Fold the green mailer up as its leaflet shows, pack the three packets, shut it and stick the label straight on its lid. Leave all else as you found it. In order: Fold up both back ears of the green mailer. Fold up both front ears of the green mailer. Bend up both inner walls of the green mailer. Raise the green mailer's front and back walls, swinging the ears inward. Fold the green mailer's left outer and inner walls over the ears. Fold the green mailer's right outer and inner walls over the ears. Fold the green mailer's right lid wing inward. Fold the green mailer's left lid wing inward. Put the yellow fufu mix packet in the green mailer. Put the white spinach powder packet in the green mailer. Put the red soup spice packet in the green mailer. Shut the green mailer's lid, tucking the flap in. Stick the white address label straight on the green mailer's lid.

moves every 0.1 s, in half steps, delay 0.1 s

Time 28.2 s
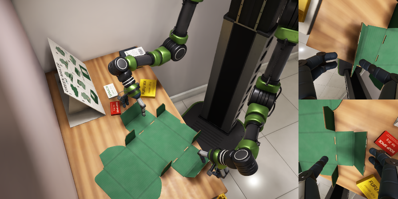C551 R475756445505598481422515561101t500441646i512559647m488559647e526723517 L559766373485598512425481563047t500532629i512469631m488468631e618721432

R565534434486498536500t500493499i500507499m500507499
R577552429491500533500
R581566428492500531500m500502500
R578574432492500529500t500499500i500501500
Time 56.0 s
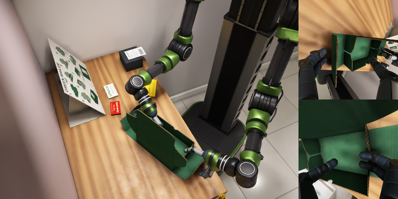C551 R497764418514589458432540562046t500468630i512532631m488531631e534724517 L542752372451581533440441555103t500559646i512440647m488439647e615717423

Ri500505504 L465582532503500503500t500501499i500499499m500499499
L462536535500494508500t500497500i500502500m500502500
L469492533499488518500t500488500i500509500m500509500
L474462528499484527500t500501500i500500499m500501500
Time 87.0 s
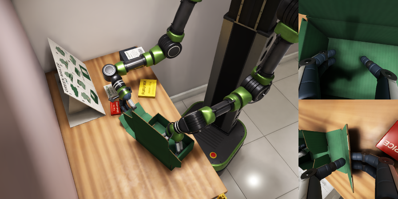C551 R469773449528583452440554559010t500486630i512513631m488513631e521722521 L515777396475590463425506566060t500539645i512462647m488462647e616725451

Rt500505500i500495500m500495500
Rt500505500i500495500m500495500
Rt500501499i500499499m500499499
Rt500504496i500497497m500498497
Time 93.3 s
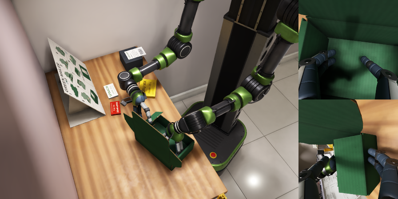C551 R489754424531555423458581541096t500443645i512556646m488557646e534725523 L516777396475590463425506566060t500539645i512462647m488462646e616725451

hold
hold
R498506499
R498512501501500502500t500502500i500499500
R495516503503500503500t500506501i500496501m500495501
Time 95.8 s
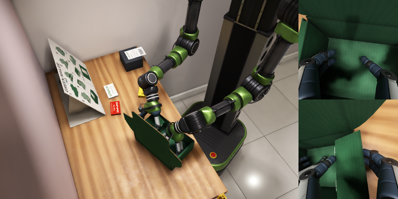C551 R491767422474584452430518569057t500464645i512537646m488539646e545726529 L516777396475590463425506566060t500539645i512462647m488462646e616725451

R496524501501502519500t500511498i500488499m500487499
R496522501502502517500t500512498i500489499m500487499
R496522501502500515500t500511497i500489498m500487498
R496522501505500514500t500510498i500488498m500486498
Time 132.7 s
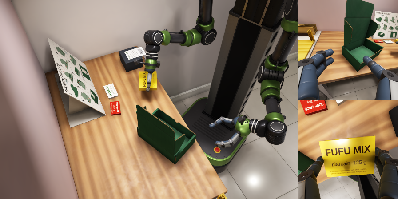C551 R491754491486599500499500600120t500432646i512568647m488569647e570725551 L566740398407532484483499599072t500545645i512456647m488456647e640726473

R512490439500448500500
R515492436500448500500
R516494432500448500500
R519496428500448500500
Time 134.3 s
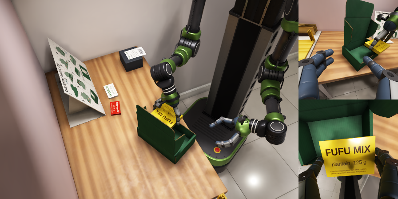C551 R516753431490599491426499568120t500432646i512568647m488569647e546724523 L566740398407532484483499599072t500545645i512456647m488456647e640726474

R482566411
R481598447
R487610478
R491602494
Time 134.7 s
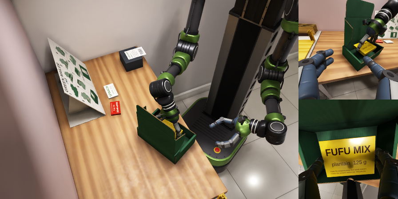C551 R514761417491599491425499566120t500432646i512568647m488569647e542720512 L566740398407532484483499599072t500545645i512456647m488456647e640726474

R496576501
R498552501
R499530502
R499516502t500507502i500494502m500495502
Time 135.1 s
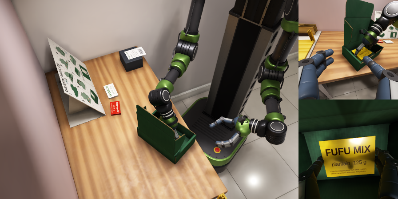C551 R513776416491599490425500566120t500432646i512568647m488569647e542720512 L566740398407532484483499599072t500545645i512456647m488456647e640726474

Rt500502501i500498501m500498501
Rt500499500i500501500m500501500
Rt500498500i500502500m500502500
Rt500497500i500503500m500503499
Rt500496501i500504500m500504499
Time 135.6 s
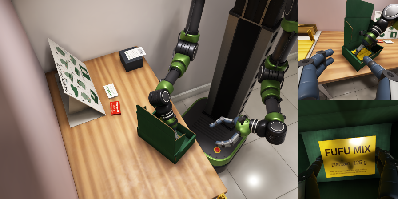C551 R513777416491599490425500566124t500429645i512571646m488571647e542720512 L566740398407532484483499599072t500545645i512456647m488456647e640726474

R499498502t500493499i500505499m500506498
Rt500495499m500503499
hold
Rt500500499
hold
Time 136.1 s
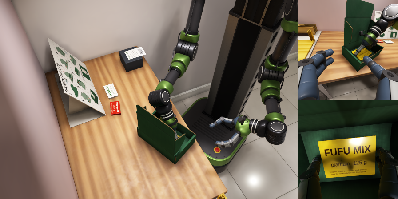C551 R513777416491599490425500566126t500422645i512576646m488576646e542720512 L566740398407532484483499599072t500545645i512456647m488456647e640726474

hold
R501496502
R501480502
R501466502
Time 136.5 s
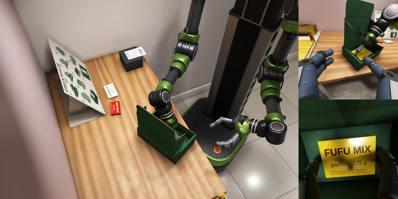C551 R513777416491599490425500566126t500423644i512576646m488576646e542720512 L566740398407532484483499599072t500545645i512456647m488456647e640726474

R499468502
R499478502
hold
hold
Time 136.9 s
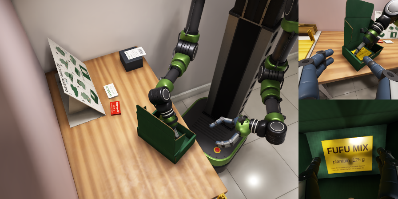C551 R513773416491599490425500566126t500423644i512576646m488576646e542720512 L566740398407532484483499599072t500545645i512456647m488456647e640726474

hold
hold
R503472503
R505442505
R513408514
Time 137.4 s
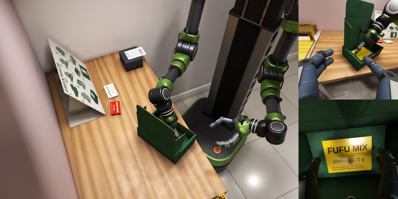C551 R513772416491599490425500566126t500423644i512576646m488576646e542720512 L566740398407532484483499599072t500545645i512456647m488456647e640726474

R516388527
R503402559500502500500
R479428588500504500500
R449460608500506500500
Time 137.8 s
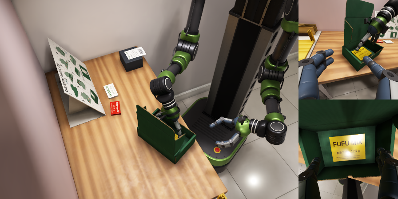C551 R515757419490599489425500566126t500423644i512576646m488576646e543721514 L566740398407532484483499599072t500545645i512456647m488456647e640726474

R424478614500506500500t500503502i500494501m500495501
R409490617500508500500m500494501
R403496615502508501500t500504501i500496501m500496501
R401498615502508501500t500505500i500497500m500497500
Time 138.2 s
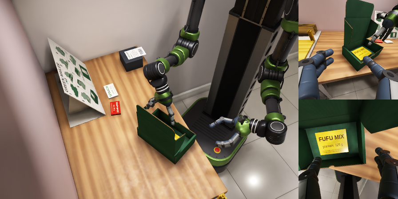C551 R505752436490599489427500569126t500424645i512572647m488572647e543724523 L566740398407532484483499599072t500545645i512456647m488456647e640726474

R400498612502508501500t500503501i500498501m500498501
R399504610502512501500t500506502i500494501m500495501
R393508606500516500500t500501500i500499500m500499500
R389516601500518500500t500504501i500497501m500497501
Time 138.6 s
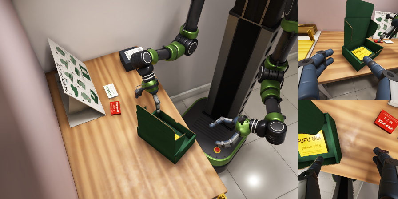C551 R490752453490599490431500572122t500430646i512568647m488568647e542724529 L566740398407532484483499599072t500545645i512456647m488456647e640726474

R386520596500522500500t500499499i500503499m500502499
R382522593502524501500
R383524591502524501500
R383524591501524502500
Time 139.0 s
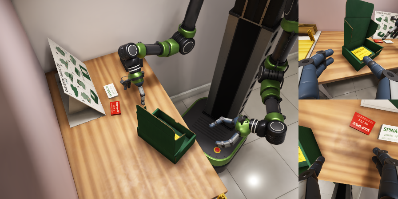C551 R473755468490599491439501579120t500431646i512568647m488568647e538724531 L566740398407532484483499599072t500545645i512456647m488456647e640726474

R383524591501524502500
R385522592501524502500
R385522590502524501500
R398520581500522500500
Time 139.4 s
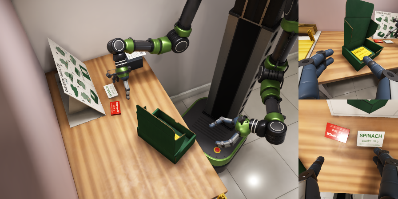C551 R454759482488599493449500586122t500430646i512569647m488569647e530722532 L566740398407532484483499599072t500545645i512456647m488456647e640726474

R414516568500518500500
R445510545499512502500
R471504525
hold
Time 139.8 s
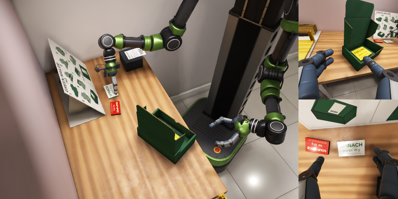C551 R440762493488599494458501591122t500430646i512569647m488569647e522720534 L566740398407532484483499599072t500545645i512456647m488456647e640726474

hold
hold
hold
hold
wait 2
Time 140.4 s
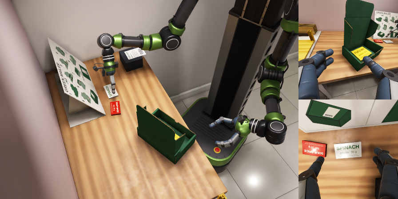C551 R438762494487599494459500591122t500430646i512569647m488569647e521720534 L566740398407532484483499599072t500545645i512456647m488456647e640726474

hold
R501524498i500499500m500499500
R499550496t500504501i500496501m500496501
R499572496t500502500i500497500m500497500
R501578498t500501500
R502564501t500504501i500496501m500496501
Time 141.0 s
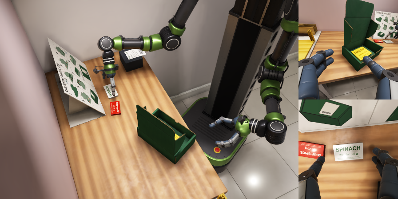C551 R438768493487599494459500591117t500433646i512566647m488566647e522720534 L566740398407532484483499599072t500545645i512456647m488456647e640726474

R502546501t500503500i500496500m500496500
R502526501t500503499
R502514501i500497499m500497499
Rt500503499i500497499m500497499
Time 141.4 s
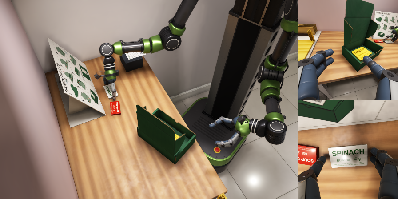C551 R438777493487599494459500591109t500436646i512562647m488562647e522720534 L566740398407532484483499599072t500545645i512456647m488456647e640726474

Rt500504500i500496500m500496500
Rt500505500i500495500m500495500
Rt500505500i500495500m500495500
Rt500505500i500495500m500495500
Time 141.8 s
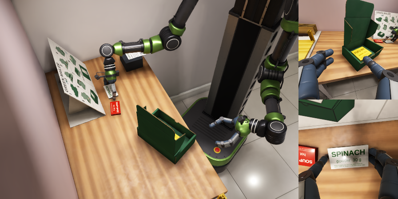C551 R438778493487599494459500591101t500440646i512558647m488557647e522720534 L566740398407532484483499599072t500545645i512456647m488456647e640726474

Rt500505500i500495500m500495500
R502488501t500501500i500499500m500499500
R502476501t500504501i500497501m500496501
R502450501t500508501i500494501m500494501
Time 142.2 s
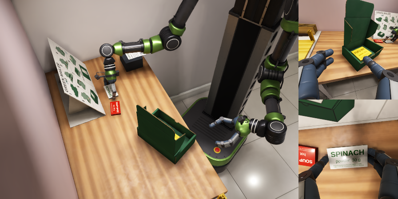C551 R438777493487599494459500591095t500442645i512555646m488555646e522720534 L566740398407532484483499599072t500545645i512456647m488456647e640726474

R502434501t500510501i500492501m500492501
R502440501
Rm500492500
hold
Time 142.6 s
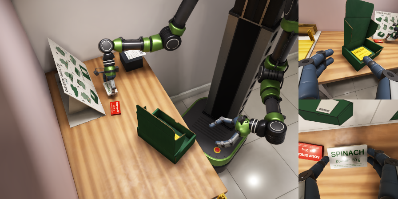C551 R438769493487599494459500591092t500444646i512554647m488554647e522720534 L566740398407532484483499599072t500545645i512456647m488456647e640726474

Ri500493500
hold
hold
R501470502
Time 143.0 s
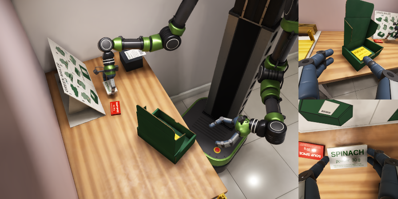C551 R438768493487599494459500591092t500444646i512553647m488553647e522720534 L566740398407532484483499599072t500545645i512456647m488456647e640726474

R506444500500498500500
R523420485500496500500
R548414467500494500500
R576430446500486500500
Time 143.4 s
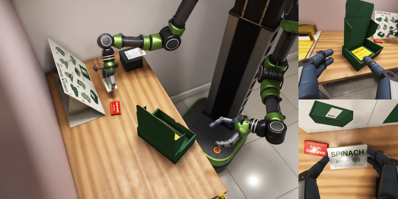C551 R439760492487599494458500591092t500444646i512553647m488553647e521719534 L566740398407532484483499599072t500545645i512456647m488456647e640726474

R599454429500480500500
R612476420500476500500
R617488417500474500500
R619492416500476500500
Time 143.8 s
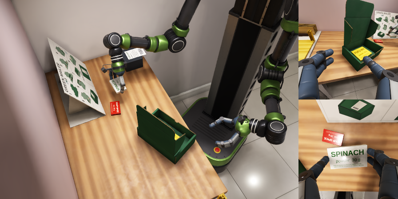C551 R453753481487599493450500586092t500444646i512553647m488553647e527721532 L566740398407532484483499599072t500545645i512456647m488456647e640726474

R619496416501476498500
R620496414501476498500
R618496413500476500500
R617498411498478499500
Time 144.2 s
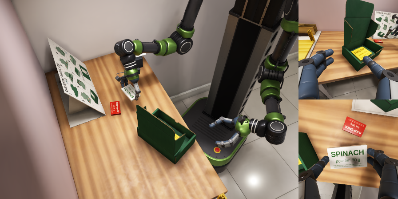C551 R471752468489599492439499579092t500444646i512553647m488553647e536724530 L566740398407532484483499599072t500545645i512456647m488456647e640726474

R615498408498478499500
R612500405499482498500
R609500402499486498500
R605500400498490499500
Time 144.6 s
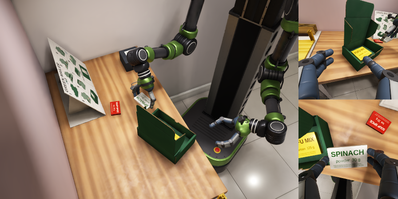C551 R489752454490599491431499572092t500444646i512553647m488553647e541724529 L566740398407532484483499599072t500545645i512456647m488456647e640726474

R602500397498492499500
R602502395498492499500
R598502394498492499500
R587504389500492500500
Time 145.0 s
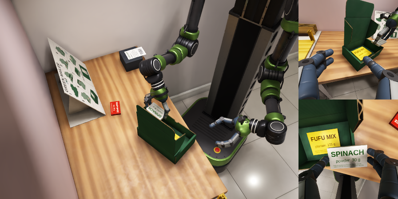C551 R502752439490599490428499569092t500444646i512553647m488553647e543724524 L566740398407532484483499599072t500545645i512456647m488456647e640726474

R569512386
R541540401498496499500
R514572423
R500590454
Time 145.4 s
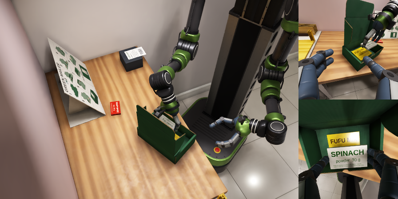C551 R514755422490599491426499567092t500444646i512553647m488553647e542721515 L566740398407532484483499599072t500545645i512456647m488456647e640726474

R494590478
R494572492
R496550499
R499528502
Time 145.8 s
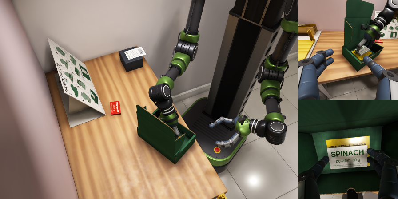C551 R514768416491599490425500566092t500444646i512553647m488553647e542720512 L566740398407532484483499599072t500545645i512456647m488456647e640726474

R499514502500500500500t500507500i500495500m500495500
Rt500502500i500498500m500498500
Rt500499500i500501500m500501500
Rt500498500i500502500m500502500
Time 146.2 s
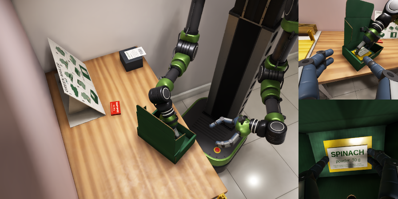C551 R513772416491599490425500566093t500444645i512553647m488553646e542720512 L566740398407532484483499599072t500545645i512456647m488456647e640726474

Rt500497500i500503500m500503500
Rt500496500i500504500m500504500
Rt500493500i500508500m500509500
Rt500495500i500507500
